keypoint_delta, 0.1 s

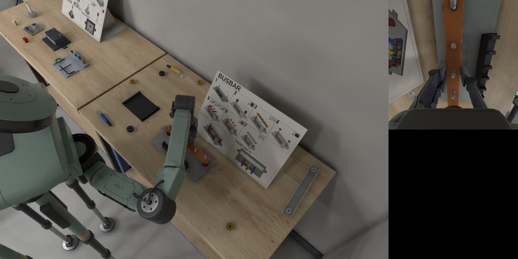R -32 1034 663, 0 100 0, -71 0 -71, 29. Base. Camera 1086, 0 82 58, 100 0 0

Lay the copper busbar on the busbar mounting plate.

R500500500492501492509501508 B500500500
